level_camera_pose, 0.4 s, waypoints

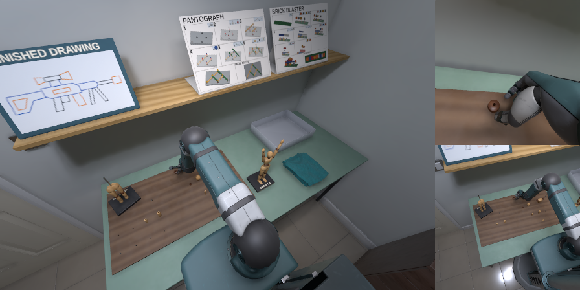R -258 903 624, -42 91 -3, -3 3 100, 22, tips 15 21 125, 15 73 126, 6 44 75. Base. Head -28 47. Camera 947, 0 73 68, 100 0 0
R436726406458591497497503600022t500500500i500500500m500500500 B500500500 E500500

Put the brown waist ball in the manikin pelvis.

R435727406458591496497503600025t500498500i500502499
